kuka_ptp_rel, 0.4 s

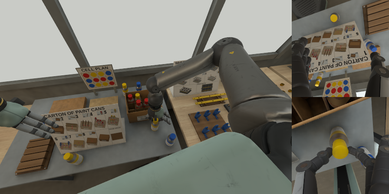R joints 91 35 -121 116 -67 -11 -78, 404 -194 142, -4 -8 -100, -40 -91 8, 28, tips 0 -24 145, 23 88 141, 0 21 146, -23 87 140. L joints 135 60 -131 121 -80 19 24, 440 340 375, -1 0 -100, 50 86 -1, 126, tips 0 76 145, 23 -74 147, 0 -74 147, -23 -74 147. Torso joints 863. Base. Camera 126 -24 802, 57 -21 -79, -34 -94 0

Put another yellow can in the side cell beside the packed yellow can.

R: PTP_REL {A1 9.12, A2 2.18, A3 2.84, A4 6.62, A5 -5.12, A6 7.63, A7 8.16}
R: GRIP(13.3)
R: SET_index({index_x 0.0, index_y -0.5, index_z 1.1})
R: SET_ring({ring_x 0.0, ring_y -4.2, ring_z 2.3})
L: PTP_REL {A1 -0.08, A2 0.12, A3 -0.05, A4 0.13, A5 0.08, A6 -0.18, A7 0.05}
SET_torso({t1 1.3})
